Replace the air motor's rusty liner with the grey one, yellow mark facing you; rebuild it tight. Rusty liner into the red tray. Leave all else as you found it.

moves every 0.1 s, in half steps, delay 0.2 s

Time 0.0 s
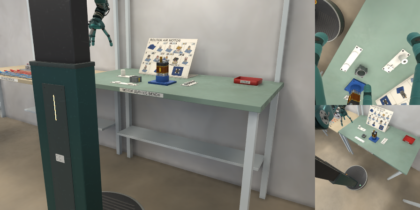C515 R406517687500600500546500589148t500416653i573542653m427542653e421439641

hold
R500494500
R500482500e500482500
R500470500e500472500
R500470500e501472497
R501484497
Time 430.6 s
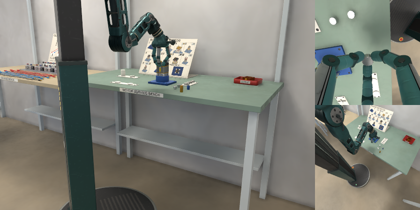C515 R504538628501600501406501466015t500484651i514508651m486508651e458509570

R489488632501460502500
R489502624503464501500
R491512611502466499500
R494522576502472499500
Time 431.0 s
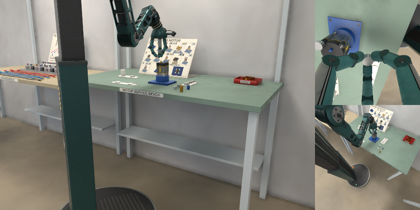C515 R502530652500600499421499438015t500484651i514508651m486508651e465503588

R498530539502482499500
R501528508503490501500
hold
R501504496
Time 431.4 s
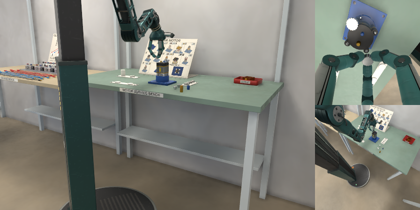C515 R501534669500600499435500424015t500484651i514508651m486508651e467499598

hold
hold
hold
hold
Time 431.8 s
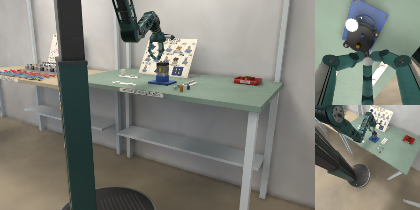C515 R501536669500600500436500423015t500484651i514508651m486508651e467499597

R500502500
hold
hold
hold
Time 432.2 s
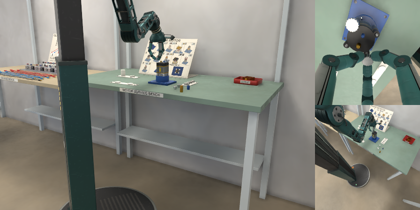C515 R501536669500600500436500423015t500484651i514508651m486508651e467499597

R501502502
R501504504
R501506504500502500500
R501508502
R500508500
R500508500
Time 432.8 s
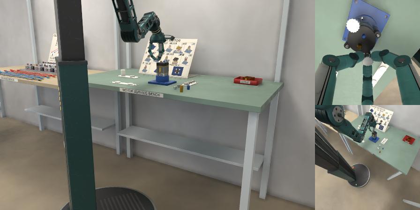C515 R501537669500600500436500423015t500484651i514508651m486508651e467499597

R500506500
hold
R500500500
hold
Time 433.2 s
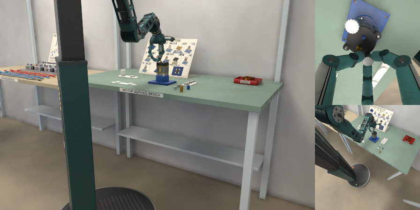C515 R501538669500600500436500423015t500485651i514508651m486508651e467499597

hold
hold
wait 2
R500500500500538500500
R500502500500576500500
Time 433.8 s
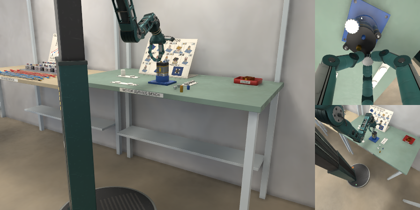C515 R501538669500600500436500423015t500484651i514508651m486508651e467499597

R500502500499598498500
R500502500499598498500
R501502502500598500500
R501500502500598500500
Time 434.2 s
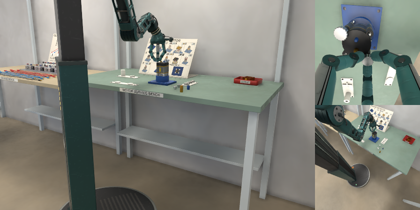C515 R501538669500600500410500457015t500484651i514508651m486508651e466498601

R501500502500600500500
R501500502498592501500t500508496i489493494m511493494
R501500502498554501500t500503499i496498498m504498498
R501500502500506500500t500499500i501500500m499500500
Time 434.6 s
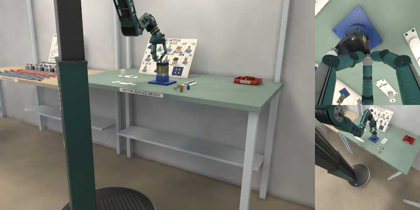C515 R501538669500600501403500525015t500484651i514508651m486508651e466491610

R501498502501446502500t500499500m499501500
R501498502501400502500t500498500i501501500m498501500
R500498500500378500500
R499498498502372499500
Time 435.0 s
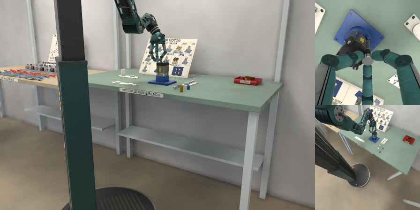C515 R501538669500600500409500542019t500483652i516509652m485509652e467490612

R499500498502374499500
R502502499502382499500t500498501i499499501m501500501
R502502499502426499500i497498501m503499501
R502502499502474499500
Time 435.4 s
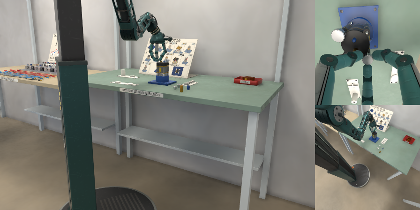C515 R501538669500600500414499449022t500481652i517510652m483510652e466498600

R500502500500502500500t500504499i495497497m504497498
R501504502500516500500t500509496i489494493m510494494
R501502502500554500500t500512494i485491490m515492490
R500500500500598500500t500510495m514492491
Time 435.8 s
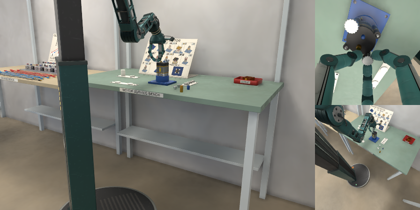C515 R501538669500600500434500425020t500481652i515509653m485509653e467499597

R501500502500622500500m513492492
R501500502500626500500i486492492
R501500502500626500500
R501498502498618501500t500507497i489494494m510495495
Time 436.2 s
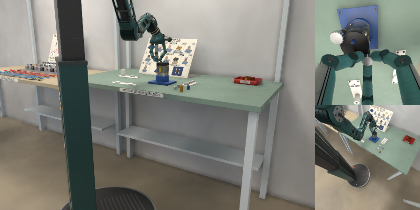C515 R501539669500600500404500473016t500484651i514508651m486508651e465496603

R501498502497572499500t500502499i496498498m503498498
R501498502498514501500t500499500i501500500m499500500
R500498500500448500500t500499500i501500500
R500496500501400502500t500499500m499501500
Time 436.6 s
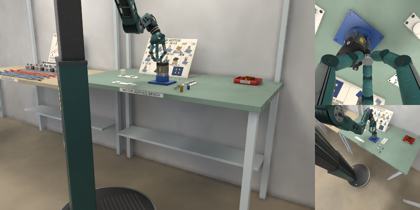C515 R501538669500600500411500546017t500483651i515509652m486508651e467488614

R499496498500378500500
R501498497500374500500
R501502497500374500500
R502502499502382499500t500500501i498499500m500500501
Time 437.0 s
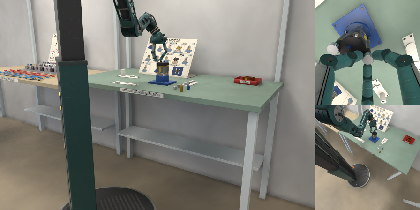C515 R501538670500600500400500502020t500482651i517510652m485509651e466494606

R502502499502426499500t500502501i497499500m502499501
R500504500502474499500t500503501i501501500m498501501
R500504500500502500500t500502499i495497498m504498498
R500502500500516500500t500506496i489494494m511494494
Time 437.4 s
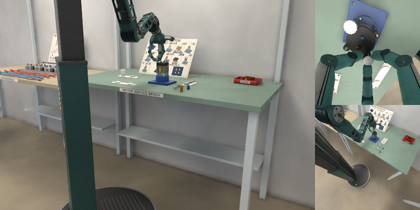C515 R501538669500600500433500425020t500482652i516509652m484509652e467499597

R500500500501554502500t500510494i484491491m515491491
R500500500501596502500i486492492m514492492
R498500501500622500500
R499498503499628498500t500508496
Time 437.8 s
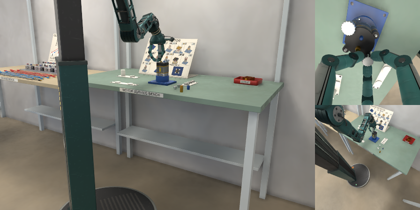C515 R501539669500600500423500436016t500484651i514508651m485509651e466499598

R499498503497628499500
R501498502498618501500
R501498502499578498500
R501498502499532498500
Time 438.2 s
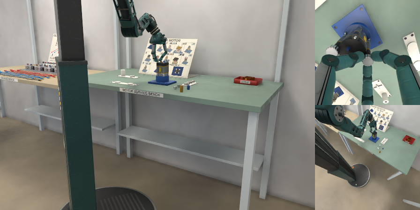C515 R501539669500600500401500517016t500484651i514508651m485508651e466492609

hold
hold
R501498502501494502500t500506497i490494495m510494495
R501498502501482502500t500502499i496498498m503498498
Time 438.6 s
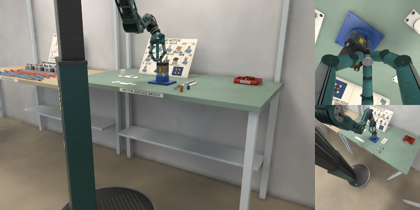C515 R501539669501600500413501549016t500484651i514508651m485508651e468487614

R501496502500442500500t500499500i501500500m499500500
R498496501500400500500t500499500m499501500
R499496498500378500500t500499500i500500499
R501498497500374500500
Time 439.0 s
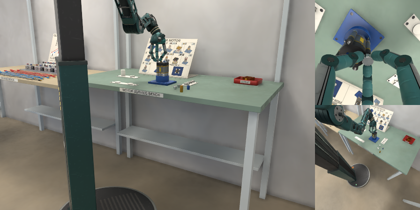C515 R501538669500600500406500534018t500483651i516509652m485509651e467490612

R501500497500374500500
R502504499502382499500t500498501i502501501m500500501
R502504499502426499500m502499501
R502504499502474499500m499501501
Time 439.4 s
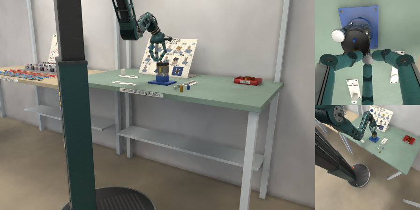C515 R501538669500600499409499459020t500482651i516509651m484509651e466498600

R500502500500502500500t500504499i494497498m505497498
R500502500500516500500t500509496i488493494m511494493
R500502500500556500500t500512495i484491492m515491491
R500500500500598500500t500506497i491495495m509495495
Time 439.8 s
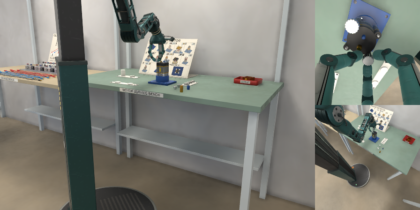C515 R501538669500600500434500425021t500482652i517510652m484509652e467499597

R500500500500622500500i491495495m509495495
R500500500500626500500t500507497i489494494m511494494
R500500500500626500500t500508496i488493493m513493493
R501498502498618501500t500507497i490494495m510494495
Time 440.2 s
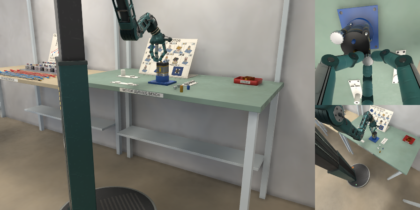C515 R501539669500600500404500473016t500484651i515508651m486508651e465496603

R500498500498572501500t500502499i497498498m503498498
R500498500498512501500t500499500i501500500m499500500
R498496501500446500500t500498500i501501500m499501500
R498496501500400500500t500499500
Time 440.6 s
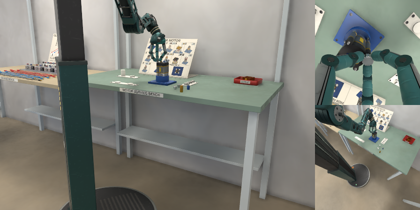C515 R501539669500600500411500546017t500484651i515509651m486508651e468488614

R499496498500378500500
R501498497500374500500
R502500499502374499500
R502504499502382499500t500497501i500500501m500500501
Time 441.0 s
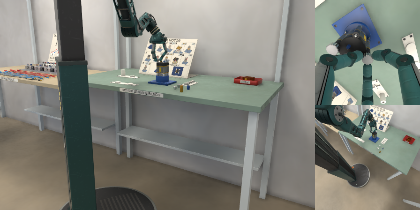C515 R501538669500600499400500491020t500481651i517510651m485509651e466494606

R502504499502426499500i498499501m502499501
R500504500502474499500t500500501i499500500m501500500
R500502500501502502500t500505498i493496496m507496496
R500502500501516502500t500510496i488493493m513493493
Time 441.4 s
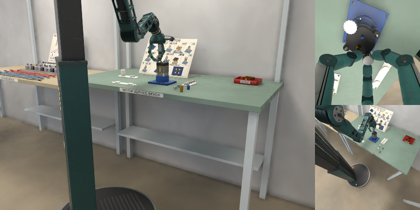C515 R501538669501600500433500425022t500480651i517510652m484509652e467499597

R502502499501554502500t500510495i487492492m514492492
R500500500500598500500t500506497i490494495m511494494
R500500500498622501500t500507497i489494494m512493493
R501500502498626501500t500508497i488493494m513493493
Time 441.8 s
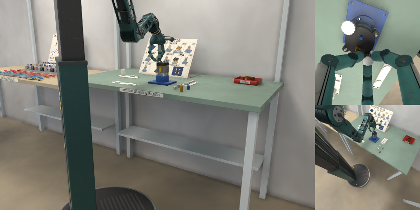C515 R501539669500600500423500436016t500484650i514508651m486508651e466499598

R501500502499626498500
R500498500499618498500
R500498500499578498500
hold
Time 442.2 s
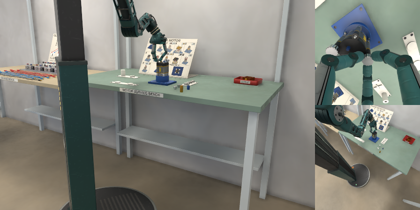C515 R501539669500600500401500517016t500484651i515508651m486508651e466492609

hold
hold
R500500500501494502500t500505498i492496496m509495496
R501500502501482502500t500501499i498499499m502499499
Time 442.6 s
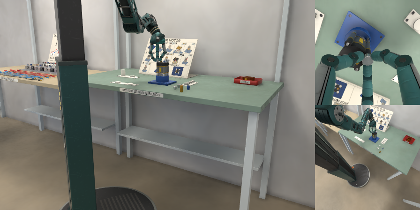C515 R501538669501600500413501549016t500484651i515508651m486508651e468487614

R501498502500442500500t500499500i501500500m499500500
R500496500500400500500t500499500i501501500m499501500
R499496498500378500500t500499500
R501498497500374500500
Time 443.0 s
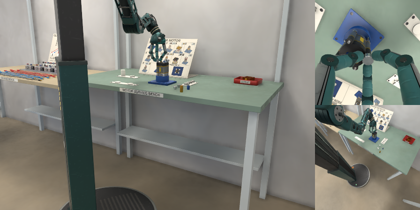C515 R501538670500600500406500533018t500483651i516509651m486508651e467489612

R501500497502374499500
R502502499502382499500t500500501i500500501m500500501
R502504499502426499500t500502501i502501501m498501501
R502504499500474500500t500503501
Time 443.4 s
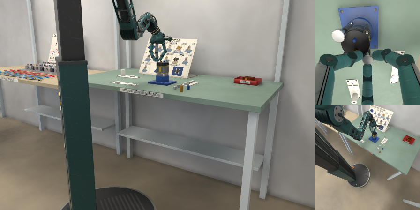C515 R501538669500600499414499449021t500481651i517510651m484509651e466498600

R500502500500502500500t500502499i495497498m505497498
R498500501500516500500t500507496i488493494m512493494
R497502499501556502500t500505497i491495496m510494496
R499500498501598502500t500506497i491495496m510494495
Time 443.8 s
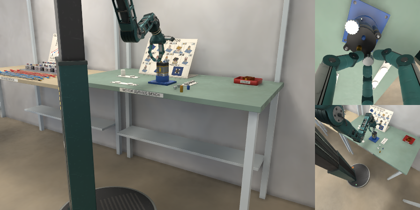C515 R501538669500600500434500425020t500484652i517510652m483510652e467499597

R500500500500620500500t500507497i490494496m511494495
R500500500497626499500t500508496i489493494m512493493
R498500501497626499500t500509495i487492493m514492492
R500500500499618498500t500508497i490494495m511493495
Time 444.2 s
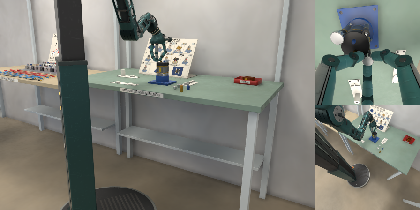C515 R501539669499600501404499473016t500484651i515508651m486508652e466496603

R500498500499572498500t500502499i497498499m504498499
R501498502500514500500t500499500i501500500m499500500
R499498503499448503500t500498500i501501500m499501500
R500496500499400503500t500498500i501501500m498501500
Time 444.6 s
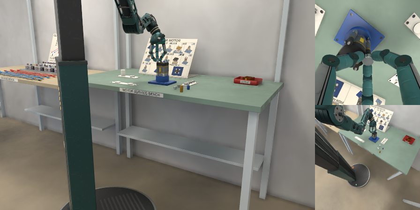C515 R501538669501600500411501546017t500484651i515509651m486508652e467488614

R499496498500378500500
R501498497502374499500
R499502498502374499500
R502502499502382499500t500501501i499499501m502499501
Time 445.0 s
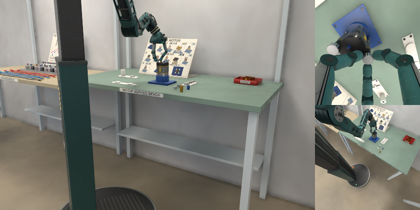C515 R501538669499600499400499502021t500481651i517510652m484509652e466494606

R502504499502426499500t500503501i497498501m503498501
R502504499502474499500t500499501i499500500m501499500
R500502500500502500500t500504498i494496496m507496496
R500502500500516500500t500508495i489494493m512493492
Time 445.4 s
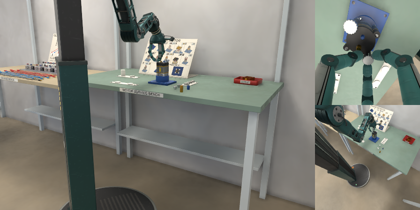C515 R501538669500600500433500425020t500482652i516509653m484509653e467499597

R500500500500554500500t500510495i487492493m514492492
R500500500501596502500t500506497i491495495m510494494
R500500500500622500500i490494495m511494494
R500498500500628500500t500507496i489493494m512493493
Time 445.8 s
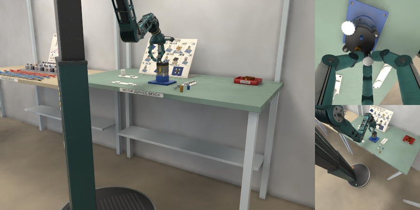C515 R501539669500600500423500436016t500484651i514508651m486508652e466499598

R501498502497628499500t500509496i487493493m514492492
R501498502498618501500i487492493m515492492
R501498502499576498500t500509496
R500498500500532500500
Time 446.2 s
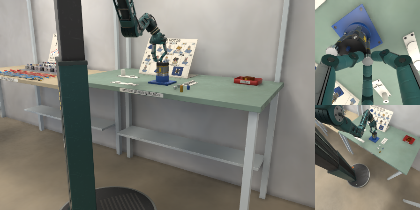C515 R501539669500600500402500517016t500484651i514508651m486508652e466492609

hold
Rt500507497i488493494m512493494
R501498502500498500500t500505498i491495496m510495495
hold
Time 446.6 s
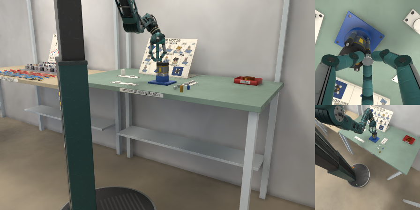C515 R501539669500600500413500550016t500484651i514508651m486508652e468487615

R500498500500498500500t500504498i494496497m506496497
R500498500500492500500t500501499i498499499m502499499
R501498502500474500500t500499500i501500500m499500500
R501498502500434500500t500499500m499501500
